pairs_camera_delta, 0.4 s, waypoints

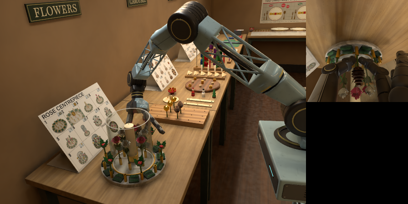R -70 155 1168, 5 98 -19, 98 -8 -17, 4, tips 0 -14 176, 30 114 166, 0 14 178, -30 116 164. Camera 692, -7 -91 -41

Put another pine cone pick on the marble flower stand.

position x=+2 y=-17 z=+7 rotation rx=+2.2 ry=-1.6 rz=+3.1 grip=+15 thumb thumb_x=+0 thumb_y=-10 thumb_z=+0 index index_x=+0 index_y=+4 index_z=-3 middle middle_x=+0 middle_y=+9 middle_z=+0 ring ring_x=+0 ring_y=+5 ring_z=-4
